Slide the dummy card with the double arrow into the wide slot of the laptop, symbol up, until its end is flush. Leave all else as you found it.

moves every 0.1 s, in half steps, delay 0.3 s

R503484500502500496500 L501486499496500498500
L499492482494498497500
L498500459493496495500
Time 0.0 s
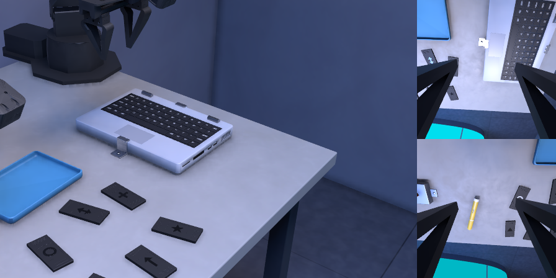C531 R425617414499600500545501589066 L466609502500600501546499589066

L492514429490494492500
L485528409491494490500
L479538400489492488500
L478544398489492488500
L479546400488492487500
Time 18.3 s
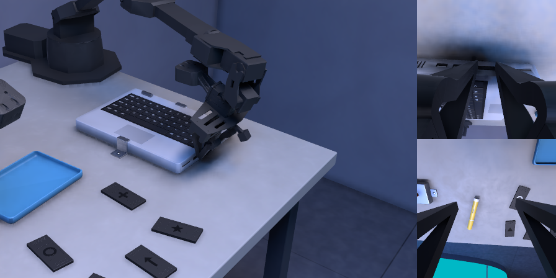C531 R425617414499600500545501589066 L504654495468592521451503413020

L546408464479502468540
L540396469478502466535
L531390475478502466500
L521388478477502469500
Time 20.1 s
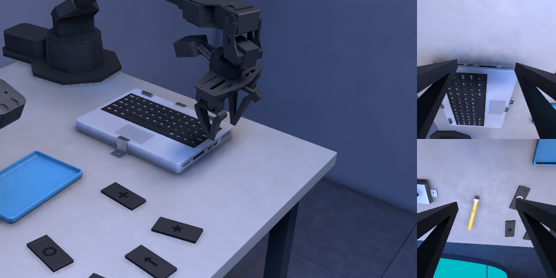C531 R425617414499600500545501589066 L512638490491599509450504413065

done
